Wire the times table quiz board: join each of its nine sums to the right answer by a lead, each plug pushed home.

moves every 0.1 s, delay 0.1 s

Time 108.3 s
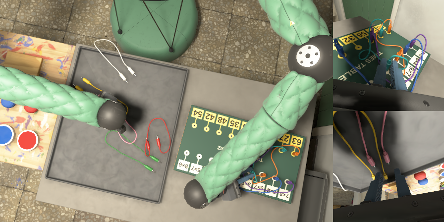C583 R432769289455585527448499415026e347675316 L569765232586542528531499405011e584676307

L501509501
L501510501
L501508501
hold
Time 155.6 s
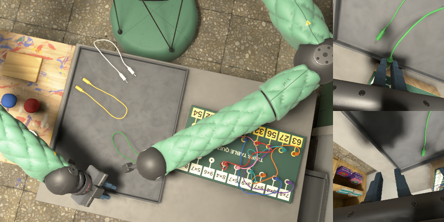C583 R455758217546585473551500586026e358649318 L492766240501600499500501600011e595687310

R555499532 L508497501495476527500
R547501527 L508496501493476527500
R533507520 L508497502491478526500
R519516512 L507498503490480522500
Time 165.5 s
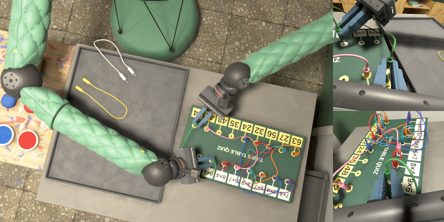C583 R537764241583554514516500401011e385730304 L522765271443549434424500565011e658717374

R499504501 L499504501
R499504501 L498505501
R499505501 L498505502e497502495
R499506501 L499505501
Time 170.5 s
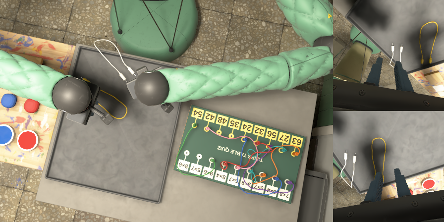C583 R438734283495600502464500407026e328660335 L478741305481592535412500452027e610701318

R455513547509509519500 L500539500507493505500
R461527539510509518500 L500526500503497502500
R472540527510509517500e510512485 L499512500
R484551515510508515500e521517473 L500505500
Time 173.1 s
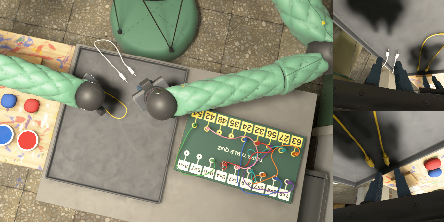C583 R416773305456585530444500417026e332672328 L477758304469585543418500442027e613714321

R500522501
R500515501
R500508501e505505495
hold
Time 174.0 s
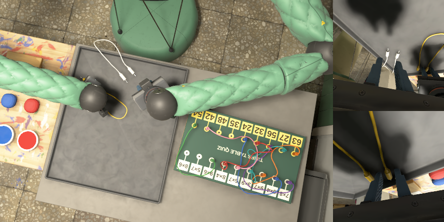C583 R416781305456584530444500417026e334677325 L477758304469585543418500442027e613714321

hold
hold
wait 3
R500494501
R500487501
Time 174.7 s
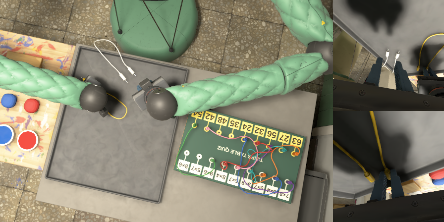C583 R416781305456584530444500417011e334677325 L477758304469585543418500442027e613714321

R501474501499499500500
R500466501498497498500
R499469501496492494500
R497479501494487488500e479492521 L498498502
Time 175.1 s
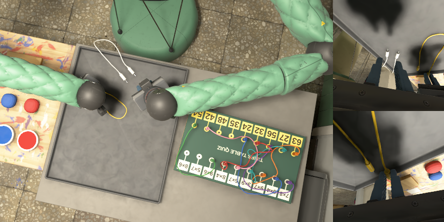C583 R416773305456585528445499416011e331672328 L477758304469585543418500442027e613714321

R495488500492482482500e467502531 L489498503500498501500
R493493500491477478500e456511542 L477499504500496501500
R491496501492475475500e452519550 L459499507500494500500e470501482
R491496500493475474500e452523555 L445499509500492500500
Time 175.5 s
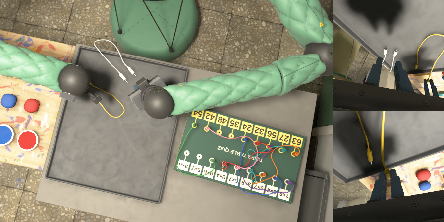C583 R414767305473596510468501405011e317671342 L473758305468585542420499440027e610715319

R490496500496475473500e455525557 L436498511499490500500
R491497500499475473500e464526552 L436499511500489500500
R491496499501475473500e472525546 L434498511500489500500
R491496498503476474500e479523536 L439500511500490501500
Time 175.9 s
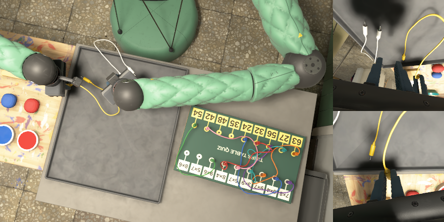C583 R410766305509600501505501400011e298681365 L447758309463585538429500430027e592714309

R491496499506475474500e487521524 L447501509499490501500
R491496498508475474500e494517511 L459505508499490501500
R492497498509478478500 L477516505500492501500
R493496498510480481500 L490523502500495501500
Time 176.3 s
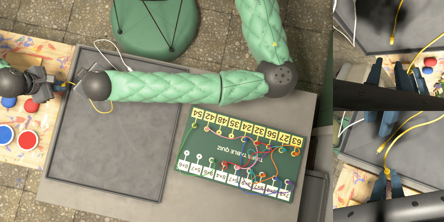C583 R405765304542589518539500408011e292689377 L425759312458585532439500421027e574714303

R496498499507487488500 L499522501500497500500
R498498500504493494500 L501514501
L501506502
R500498502500499500500
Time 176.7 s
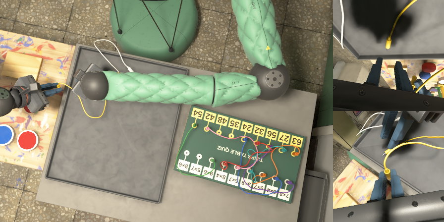C583 R403764303553577536557500418011e292692376 L422768312456585530443500418027e572719303

R501499501
hold
hold
hold
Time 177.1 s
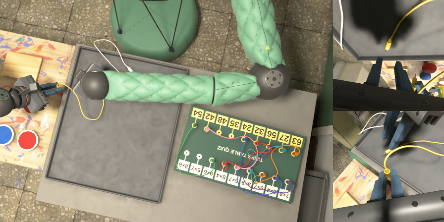C583 R403764303552577537558500418011e292692375 L422768313456585530443500418027e572719303

hold
L502498500
hold
hold
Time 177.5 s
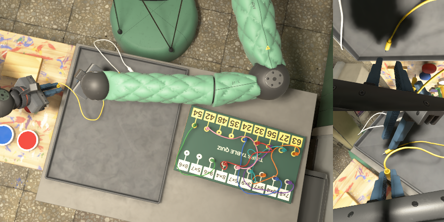C583 R403764303552577537558500418011e292692375 L422768312456585530443500418027e572719303

hold
hold
hold
hold
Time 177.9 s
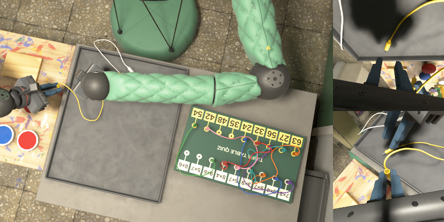C583 R403764303552577537558500418011e292692375 L422768312456585530443500418027e572719303

hold
hold
hold
hold
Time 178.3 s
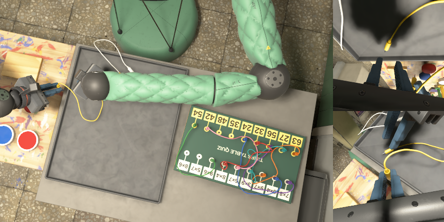C583 R403764303552577537558500418011e292692375 L422768312456585530443500418027e572719303

L501501504500503500490
L501505507500506500500
L501513508500507500500
L501520506500505500500
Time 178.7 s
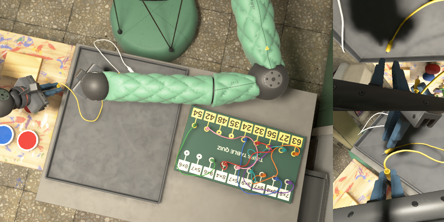C583 R403764303552577537558500418011e292692375 L422770314458585532439500421017e571720303

L501523504
L501523502500501501500
L501516501
L501509501
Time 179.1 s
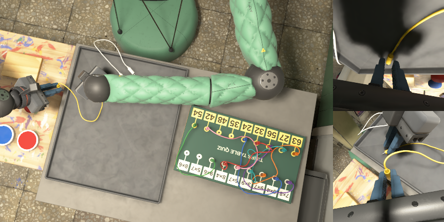C583 R403764303552577537558500418011e292692375 L422780315459584534436500423017e571725304

hold
hold
L501499501500500500484
hold
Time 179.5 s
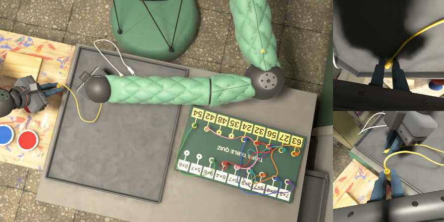C583 R403764303552577537558500418011e292692375 L422781315459584534436500423016e571727304

hold
hold
hold
hold
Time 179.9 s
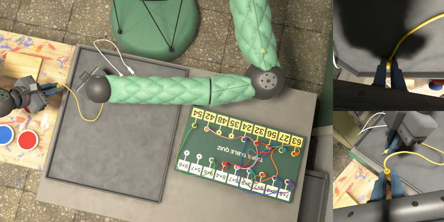C583 R403764303552577537558500418011e292692375 L422781315459584534436500423010e571727304

hold
hold
hold
hold
R502495501 L500496501
